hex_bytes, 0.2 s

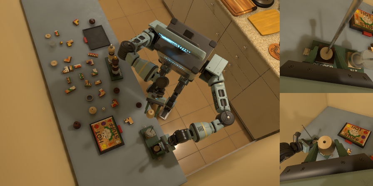R 195 1242 468, -27 64 -72, -94 -1 34, 53. L 266 1465 300, -66 72 -23, -41 -8 91, 53. Base. Camera 1514, 9 90 44, 99 -10 0

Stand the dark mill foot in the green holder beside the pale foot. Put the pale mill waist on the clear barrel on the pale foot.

8008008008008008008F181B81C83A84F80885C924800800800
